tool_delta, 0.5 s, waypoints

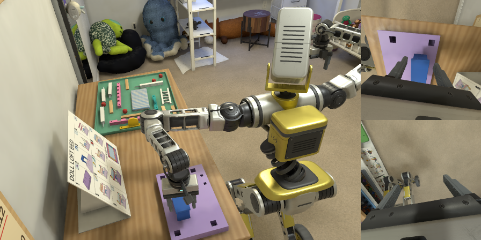R 618 693 1285, 0 100 0, 97 0 24, 110. L -55 796 589, 0 100 0, -100 0 -10, 66. Base. Camera 913, -5 60 80, 100 8 0

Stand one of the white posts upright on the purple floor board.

R500500500 L493506498500500500469 B500500500
